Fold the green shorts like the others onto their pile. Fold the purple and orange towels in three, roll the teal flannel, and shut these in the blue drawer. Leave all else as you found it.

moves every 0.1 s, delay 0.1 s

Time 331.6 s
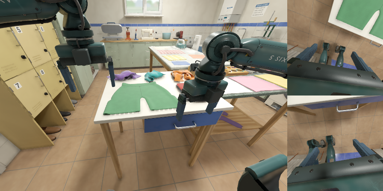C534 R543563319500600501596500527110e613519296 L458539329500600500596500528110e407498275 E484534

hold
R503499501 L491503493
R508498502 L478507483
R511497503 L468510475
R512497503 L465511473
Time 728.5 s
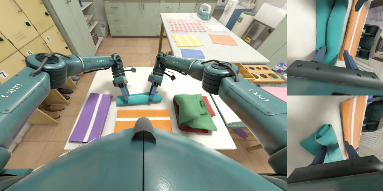C552 R510619345472575440501438422063e557553316 L476619344530574440501437422060e429547316 E500552

R500491510504500500500 L500491510504500500500
R500491509505500500500 L500490509504500500500
R500491506506500500500 L499490506506500500500
R500491503507500500500e518485502 L500491504508500500500
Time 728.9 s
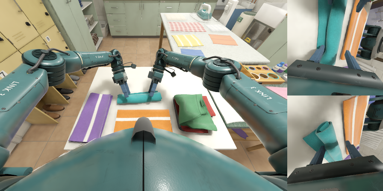C552 R510616349472578444502442419067e558551316 L476615348530578445502442419066e429544316 E500552

R500491502509500500500e521483502 L500491502509500500500
R500492502510500500500 L500491502510500500500
R500492502511500501500 L500491501511500500500
R500492501510500501500 L500492501511500500500
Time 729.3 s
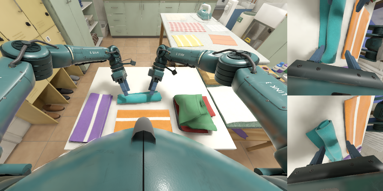C552 R510613350472584454502452412067e566545317 L476612350530584455501452412066e422538315 E500552

R501492501510500500500 L500492501510500500500
R501493501509500500500 L500493501509500500500
R501495500507500500500 L500495500507500500500
R500497500504500500500 L500496499504500500500
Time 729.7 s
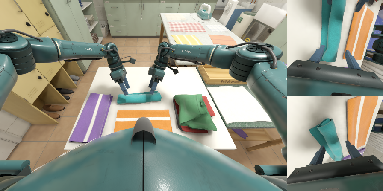C552 R510609351471590467503466406067e574540316 L476609350530590468501466406066e416531313 E500552

R500498500502500500500 L500498500502500500500
hold
L500500500
hold
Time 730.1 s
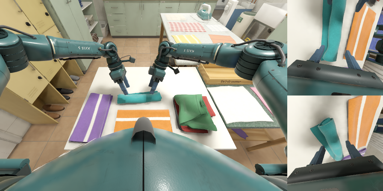C552 R510608351471591470503470405067e576538315 L476608350530591472501470405066e414529313 E500552

L499499500
R503496499502500500500 L496496499502501500500
R507490497504500499500 L493491497504503500500
R512484496506501498500 L488485495506506500500
R514480494507501498500 L484481495508508500500
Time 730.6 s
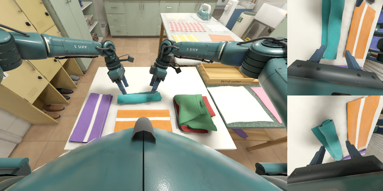C552 R512606350472592474502473404067e578536315 L474605349529592474499474404066e412528312 E500552

R517478493509501498500 L480478494509509500500
R518476491510500498500 L480477493510510501500
R520478491510500498500 L480479491511510501500
R520480491509501498500 L481481491511511500500e478483481
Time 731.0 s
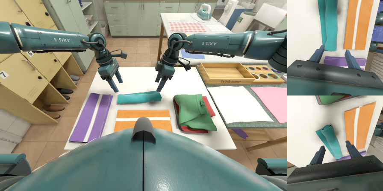C552 R519596347474596487501487401067e589528311 L466596347526595484485487402066e403520306 E500552

R520484490509501498500e524482483 L481484491509511501500
R520485490510500498500 L483485490508512502500
R520486490510500497500 L483487489508512502500
R520488489509501497500 L484487489508512502500
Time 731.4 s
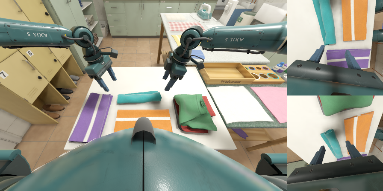C552 R527589342476597501500501400067e600521303 L459589342523597493469500405066e394514298 E500552

R520489488509501497500 L484488489508512503500
R520489488509500497500 L485489488508512503500
R520490488509500497500 L485490488508512503500
R519492488509500497500 L486491488507512503500
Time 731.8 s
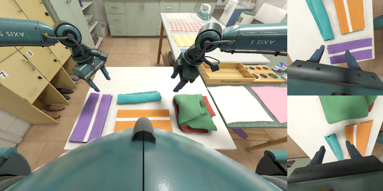C552 R535584337480597515499515401067e609517295 L452584337519598501453510412066e387512291 E500552

R518494489509500497500 L488493488507512503500
R517495490508501497500 L490495489506510503500
R513497492506501497500 L492498492505508502500
R509499494504500498500 L495499494504506501500
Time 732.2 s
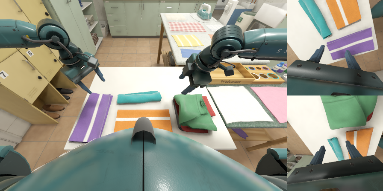C552 R542581333484595527499527404067e616517287 L447581333515599508440516422066e382511284 E500552

R505500497
L499499499
hold
L500500500
hold
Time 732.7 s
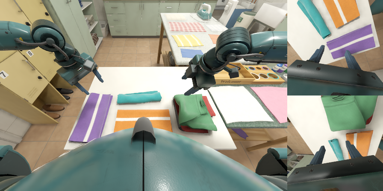C552 R544581332485594529500529404067e618517284 L446581332515598510437518425066e380512281 E500552

B493501500
B482502500
B468504500
B456505500
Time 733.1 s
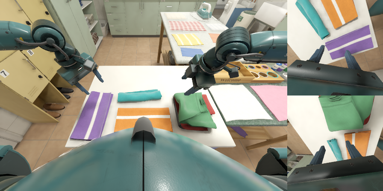C552 R544581331485595529500529404067e618517285 L446581331515598510437517425066e380512282 E500552

B446506500
B440507501
B436508501
B434508500
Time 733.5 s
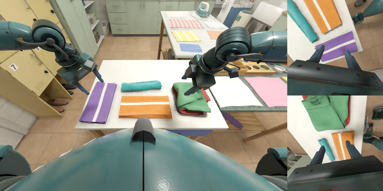C552 R544581332485595529500529404067e619517287 L446581332515598510437517425066e380512285 E500552

B436507500
B441507500
B450506500
B460505500
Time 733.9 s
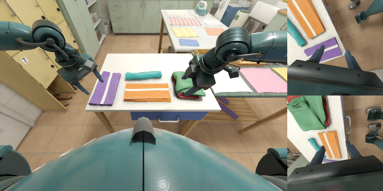C552 R544581332485594529500530404067e618517287 L446581332515598510437518425066e380512284 E500552

B471503500
B484502500
hold
R500501502500500500500
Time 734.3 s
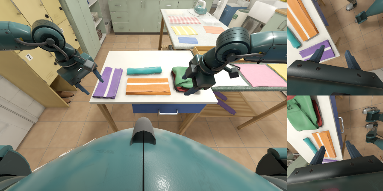C551 R544581332485594529500530405067e618517285 L446581332515598510437518425066e380512282 E500552

hold
R500500499
hold
hold
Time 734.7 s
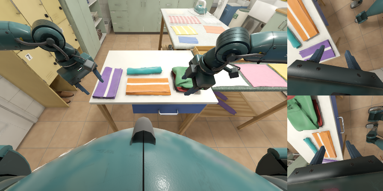C552 R544581332485594529500530405067e618517284 L446581332515598510437518425066e380512281 E500552

hold
B496500500
B483500500
B467500499
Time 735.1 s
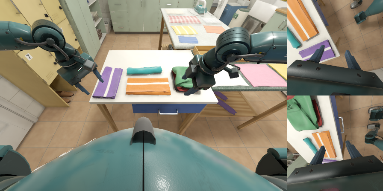C552 R544581331485594529500529404067e618517284 L446581331515598510437517425066e380512281 E500552

B454500498
B450500498
B456500499
B471500500
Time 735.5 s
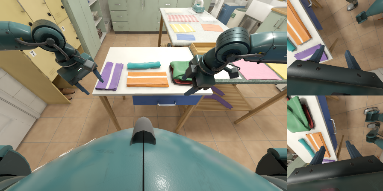C552 R544581332485594529500530405067e618517287 L446581332515598510437518425066e380512284 E500552

hold
hold
hold
hold
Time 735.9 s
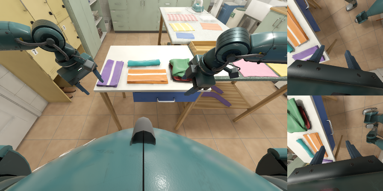C552 R544581331485594529500530405067e618517283 L446581331515598510437517425066e380512281 E500552

hold
hold
hold
R503506501501499501464
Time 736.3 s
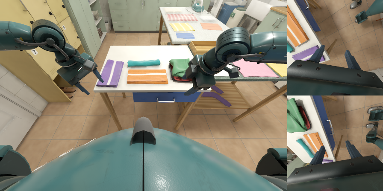C552 R544581332485594529500530404067e618517284 L446581332515598510437517425066e380512281 E500552

R506514501503499503500
R510523502505498504500
R512528504507497505500
R513534506508497506500
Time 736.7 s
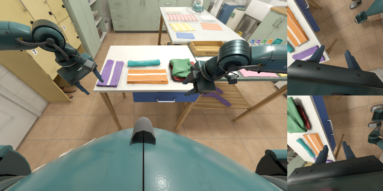C552 R547588332480592534501535406042e621521281 L446581332515598510437517425066e380512281 E500552

R512537507509497507500
R511538507509497508500
R509537508509496508500
R506536509510496507500e504514494
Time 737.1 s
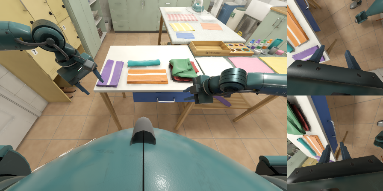C552 R551603335469585543501546411031e626531273 L446581332515598510437517425066e380512281 E500552

R504536510510497507500e501515498 Le500500500
R501535511509497507500
R499535511509497506500
R496535513509497505500e495534502
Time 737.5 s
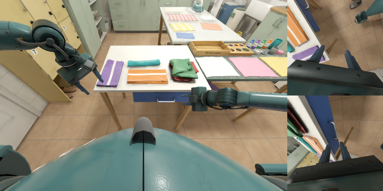C552 R552618339459575552500557418031e627538272 L446581332515598510437517425066e380512281 E500552

R495535515509497504500e493541500
R494534519509497504500e490546498
R492533520509497504500e487550494
R491530520508498503500e485548493
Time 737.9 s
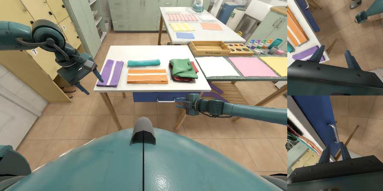C552 R550632345452565558501567426031e624554273 L446581332515598510437517425066e380512281 E500552

R492527519508499503500e483543494
R493521516506499503500e485533496
R495515511504499502500
R497507507
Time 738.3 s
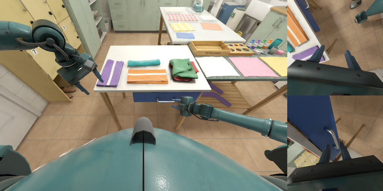C552 R547643352448558563500574433031e618571271 L446581332515598510437517425066e380512281 E500552

hold
hold
hold
R499500500
R498501502
